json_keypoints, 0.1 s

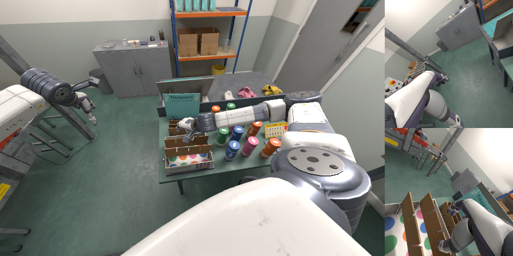R 497 -238 182, 13 -3 -99, 95 28 11, 70, tips 15 4 124, 24 89 125, 7 89 125, -10 41 65, -21 39 59. L 692 107 350, 0 0 -100, -100 0 0, 96, tips 15 12 123, 21 -106 124, 4 -106 125, -13 -107 122, -28 -104 102. Base. Camera 116 -42 736, 55 -35 -76, -53 -85 0
{"right": {"points": [481.5, -233.5, 300.9, 453.7, -250.2, 176.8, 539.8, -225.0, 187.0], "thumb": [15.3, 3.8, 124.2], "index": [23.6, 88.9, 125.5], "middle": [6.6, 89.3, 125.3], "ring": [-9.7, 40.5, 65.4], "little": [-21.1, 39.0, 59.3]}, "left": {"points": [691.8, 107.4, 469.9, 633.8, 107.4, 349.9, 749.8, 107.5, 349.8], "thumb": [15.1, 12.0, 123.1], "index": [21.1, -105.6, 124.2], "middle": [4.0, -106.2, 125.3], "ring": [-12.6, -106.9, 121.5], "little": [-28.2, -104.4, 102.2]}, "base": [0.0, 0.0, 0.000]}

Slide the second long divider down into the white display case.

{"right": {"points": [485.7, -235.2, 302.2, 457.4, -256.9, 179.1, 538.0, -217.1, 186.6], "thumb": [15.4, 3.9, 124.2], "index": [23.6, 89.1, 125.5], "middle": [6.5, 89.5, 125.3], "ring": [-9.8, 40.6, 65.2], "little": [-21.6, 39.6, 58.6]}, "left": {"points": [691.9, 107.6, 469.8, 633.8, 107.6, 349.8, 749.8, 107.6, 349.7]}, "base": [0.1, 0.2, 0.000]}
